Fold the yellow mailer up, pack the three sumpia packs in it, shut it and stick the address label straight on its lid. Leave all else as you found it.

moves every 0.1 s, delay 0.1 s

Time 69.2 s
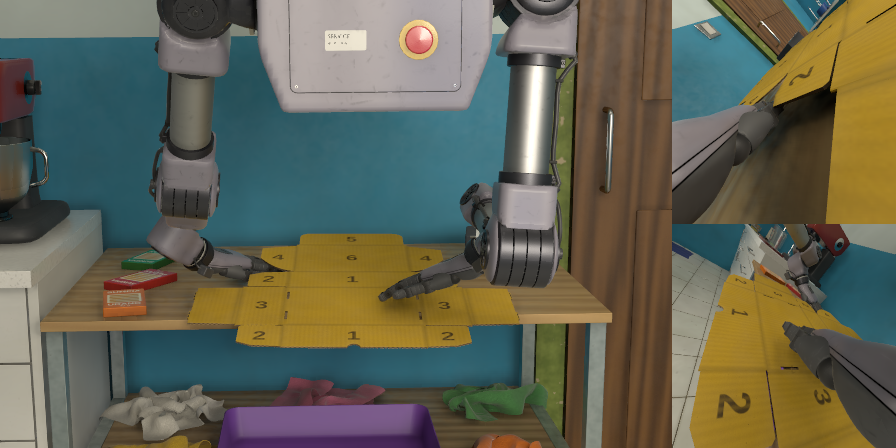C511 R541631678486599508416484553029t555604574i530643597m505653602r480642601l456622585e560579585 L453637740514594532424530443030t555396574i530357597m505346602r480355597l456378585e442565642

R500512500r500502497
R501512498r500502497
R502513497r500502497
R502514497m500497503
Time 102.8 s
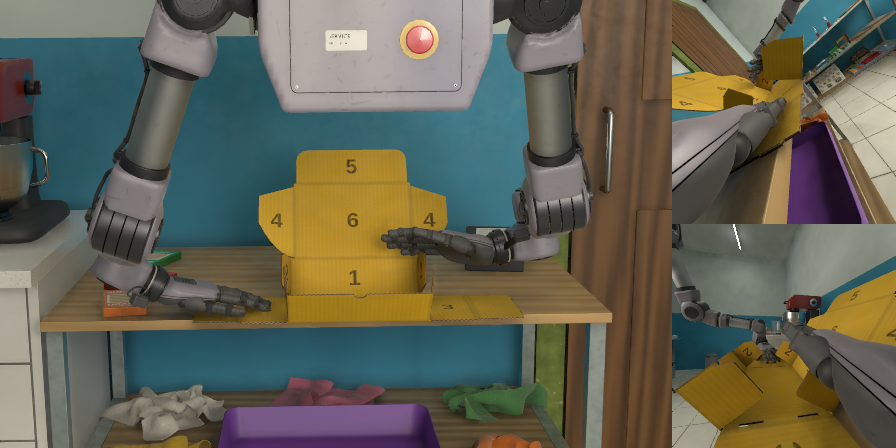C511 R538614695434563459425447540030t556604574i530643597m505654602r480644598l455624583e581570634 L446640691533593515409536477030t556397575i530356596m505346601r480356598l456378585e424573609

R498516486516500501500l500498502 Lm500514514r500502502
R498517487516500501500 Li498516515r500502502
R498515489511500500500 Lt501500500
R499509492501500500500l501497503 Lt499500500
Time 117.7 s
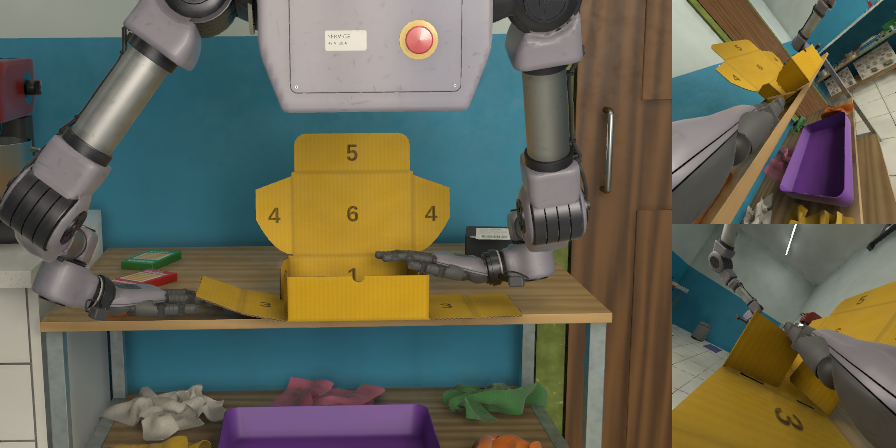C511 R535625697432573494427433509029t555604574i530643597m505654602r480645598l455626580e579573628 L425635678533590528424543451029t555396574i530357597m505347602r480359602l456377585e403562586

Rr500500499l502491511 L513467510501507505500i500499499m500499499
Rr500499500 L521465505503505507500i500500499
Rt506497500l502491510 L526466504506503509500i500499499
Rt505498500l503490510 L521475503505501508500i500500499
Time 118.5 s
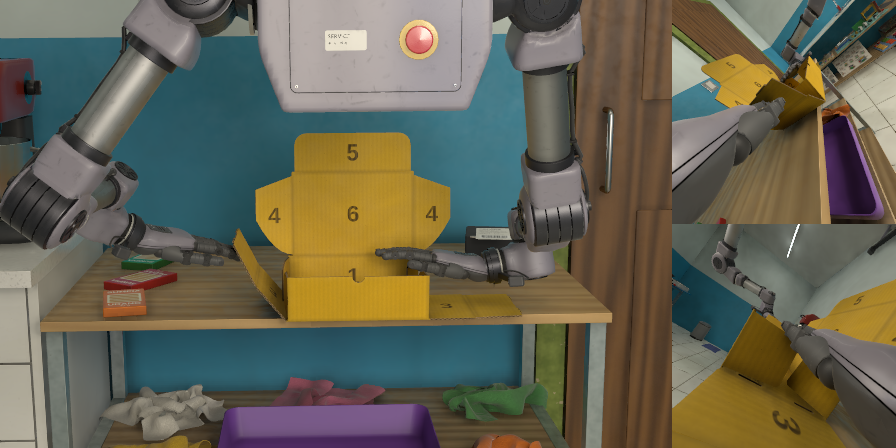C511 R535625697432573496427432507030t558603574i530643597m505654602r480645597l456622586e580573628 L435615686523593530413534464029t555396574i530357597m505347603r480359602l456377585e402562586

Rt504498500l502494505 Lm500501500r500496495
Rt504499500l502494504 Lt508505503i500503504m500502501
Rt506498500 Lt522526517i499512513m500510510r500501501l500500499
Rt506498500l501495503 Lt518556535i497527523m500520515r501509508l501505505
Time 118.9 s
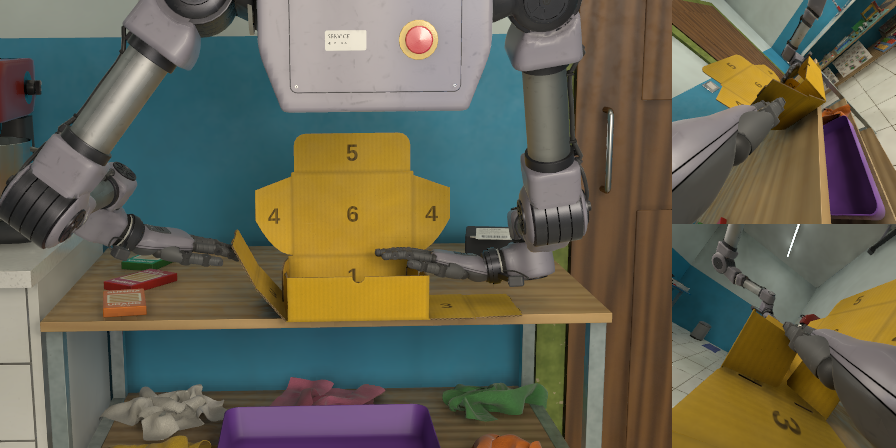C511 R535625697432573496427432508029t554604574i530643597m505654602r480645597l456622586e580573628 L435615686524592530413534464029t557397575i530358597m505348603r480358601l456377585e402562586

Rl501497502 Lt489581545i497529521m500531516r503524517l502509510
Rl500500501 Lt444591534i498520512m500533512r503528516l503515514
Rt507497501l501497504 Lt447562517i498514507m500520506
Rr500499502l500500501 Lt462534501m500516503
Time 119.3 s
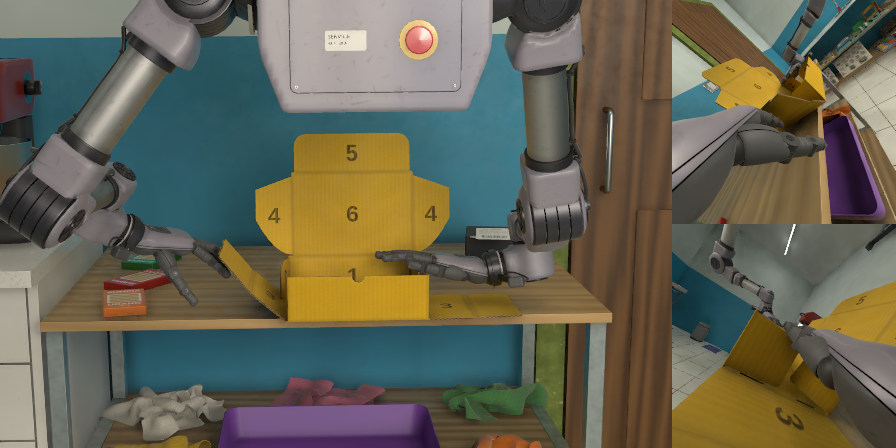C511 R535626697432573494427433510029t554605574i530643597m505654602r480645597l456621584e579573629 L435615686524592530413534464078t556477623i527387621m505381622r483381618l458387595e402562586

Rl501495506 Lt486513497m500510502r501506501l501505503
Rt507497500r500499501 Lt492506498m500508501l501504502
Rr500499501l502495507 Lt496503499
Lm500501500l500501501
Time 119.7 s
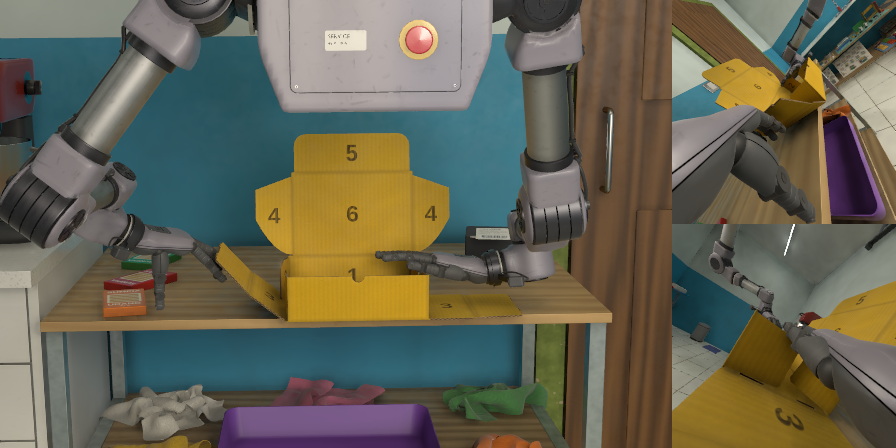C511 R535626697432573494427433510029t555604575i530643597m505654602r480645598l456622584e579573629 L435615686524592530413534464096t517511623i526395624m505398626r484393622l460397602e402562586

L500496500501502500500t499497501i499506501m500503500r500503500l500502502
L499484505503506498500t500495501i499508501m500505499r500505500l501504502
Rr500501499l502494507 L504475508505508496500r500505500
L520472507505509497500t500496501i500505500m500504500r500505500
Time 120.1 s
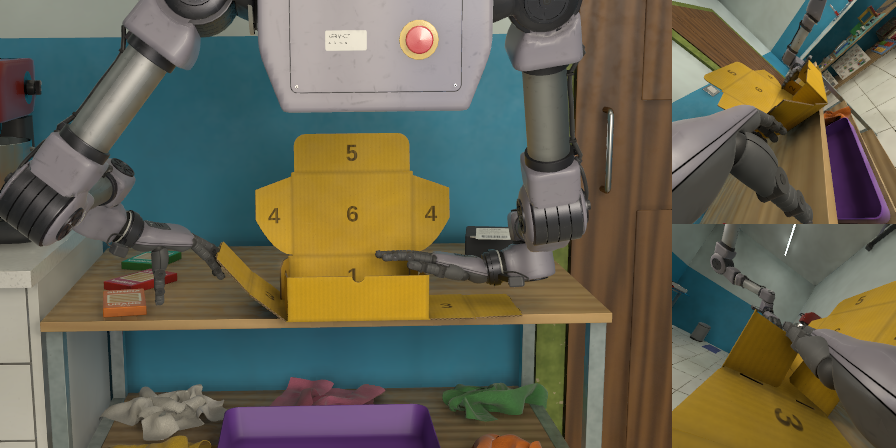C511 R535625697432573494427433510029t555604574i530643597m505654602r480644598l456623584e579573629 L435612687527591531412536468094t515510624i525400625m505402626r484397622l461400604e400560588

Rl502494507 L536475504505509498500t500494500i500505500m500506500r500505500l500501501
Rl502494507 L546478505505509498500i500505500r500505500l501503502
Rl502494508 L547485504504508498500t500496500i500505500m500505500r500505500l501506503
L549491505504508498500t500496500i500505500m500505500r500505500l500501500
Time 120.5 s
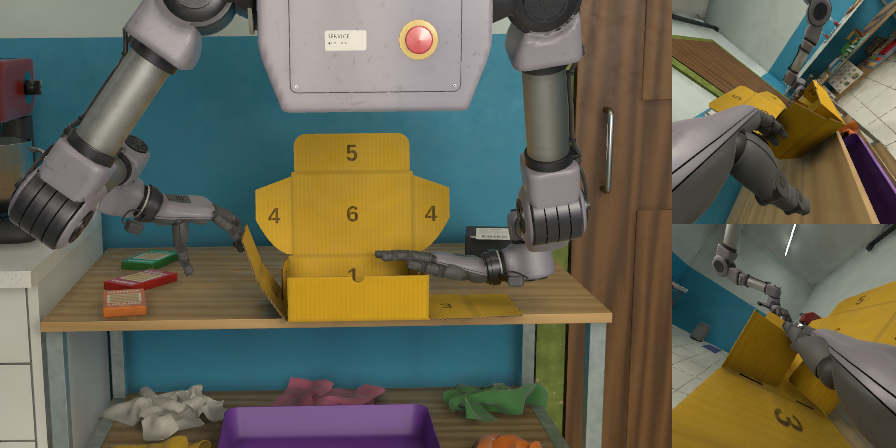C511 R535625697432573494427433509029t556604574i530643597m505654602r480645597l456622584e579573628 L446602690533588534411541481081t515504625i525406625m505409625r485402622l461402605e405565592

R501511492l502493508 L547499504504509498500t500495500i500505500m500505500r500505500l500501501
R502512490495500499500 L541506504505509498500i500505500m500505500r500505500l501503501
R502512488494500499500l502491509 L533511503504509498500t500495500i500505500m500505500r500505500l501505502
R501511487494501500500l502494506 L527515502504509498500t500495500i500505500m500505500r500505500l500502501
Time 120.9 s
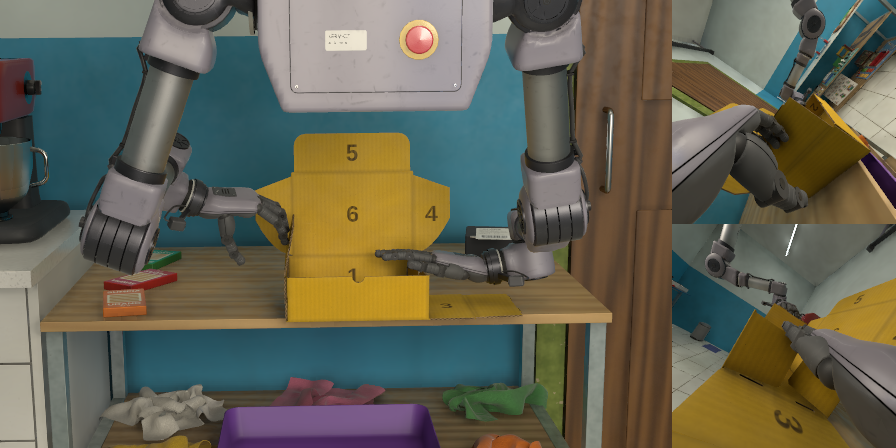C511 R535625697432573494426433509029t556604574i530643597m505654602r480645597l456622586e579573628 L468599693541584535411545498067t515497624i524415625m505415625r485409622l462407607e426575598

R502511488494501500500t506497500 L524520502504509498500t500495500i500505500m500505500r500505500l501503501
R502511489 L523525502504508498500t500495500i500505500m500505500r500505500l501504501
Rt508496500 L520526503504506501500t499496500i500505500m500505500r500505500
Rt507497500 L511524502504500508500t499495500i500505500m500505500r500505500l501505500
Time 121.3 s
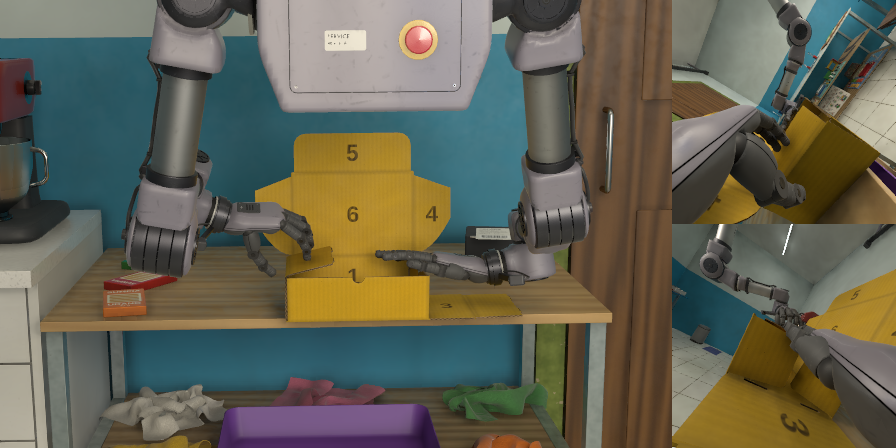C511 R535625695432573492427433512029t553605574i530643597m505654602r480645597l456620587e580574626 L480606695549580535413548513055t516492624i523422625m505422625r486415622l463412609e439578604

R501511492497500499500 L504521501504496513500t500495500i500499500m500505500r500505500l501504500
R501510490495500499500t509497500l501496505 L501517500505494513500t500501500m500505500r500505500l501504500
R501509490494500499500l501496505 L501513499505494512500m500505500r500505500l501504500
R501508490493501499500l501496504 L500510498506494510500t500502500m500505500r500505500l501504500
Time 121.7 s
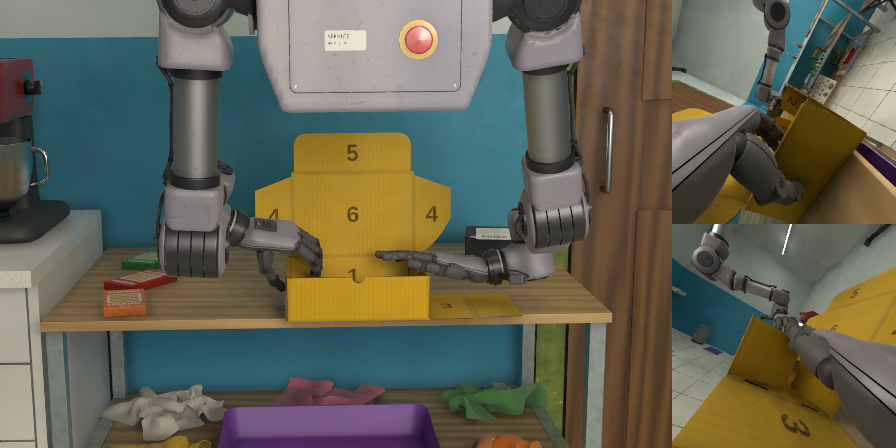C511 R535625695432573491426433512029t552605574i530643597m505654602r480645597l456621587e580574626 L482614697539583540408536514049t515489624i523423625m505427625r486421622l464417610e450579604

R501506493492501500500t506497500l501495505 L499508499506495509500t501491500i500504500m500501500r501507500l501506500
R501504496492500500500t505498500 L499507501506496508500l502508500
R501503497492500499500t505498500l501495506 L499506501505496507500t501490499i500504499m500501499r500505500l502509500
Rt495502500 L498504500504497505500t500491499i500506499m500504499r500504500l502508500
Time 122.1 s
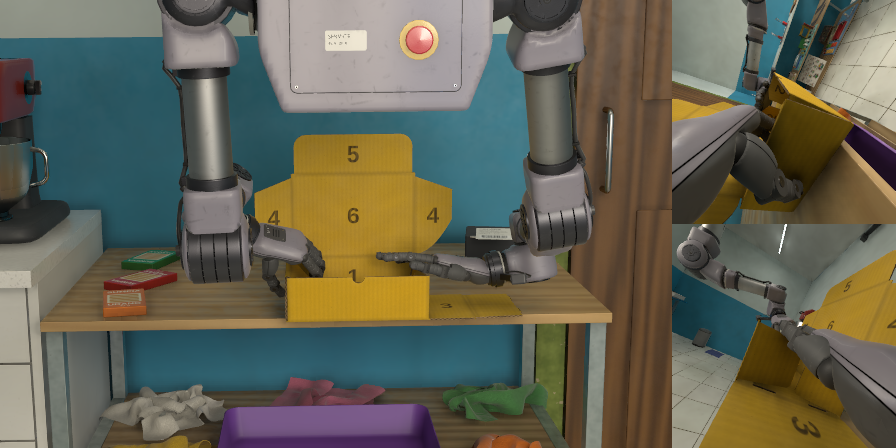C511 R535625692432573487426434515032t562601574i530643597m505654602r480645597l456621585e580574625 L482618697522583551403520509043t515485625i523423625m505430625r487429622l466425610e458580599

Rt492504500 L498503500504498504500t500492499i499507499m500505499r500504500
R500506498l501496505 L498503500504498504500t501491499i499507500m500505499l501503500
Rt499501500 L498503499503498503500t501491499i499507500m500506500r500503500l501503500
Rt500500501 L497503500502498502500t502490498i499507499m500506499r500503500l501503500
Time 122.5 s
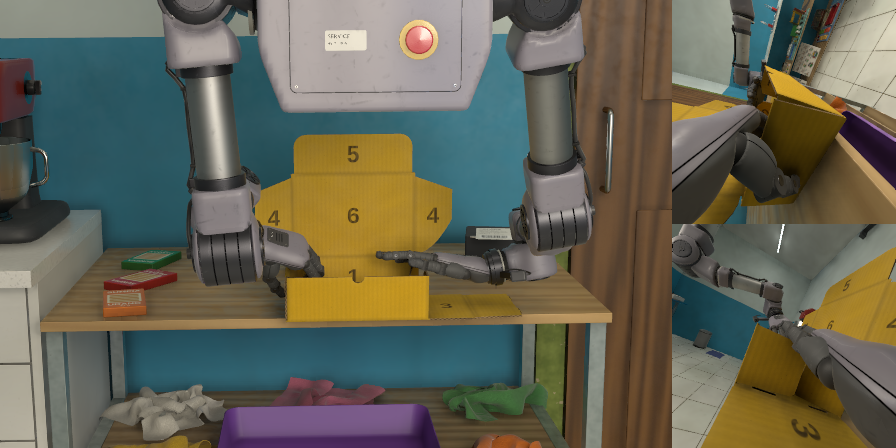C511 R535624692433573486426435517030t557603574i530643597m505654602r480645597l456622585e580574625 L481620698515581557401513507034t514479624i523428625m505433624r487433622l468432610e462579596

L497502500t502489498i499507499m500507499r500504500l501504500
Rt501500500 L497501499t502488498i499507499m500507499r500504500l501504500
Rt498501500 L497501499500499500500t502488498i500507499m500507498
L497501499500499501500t502487498i499507499m500508498r500503500l501503500
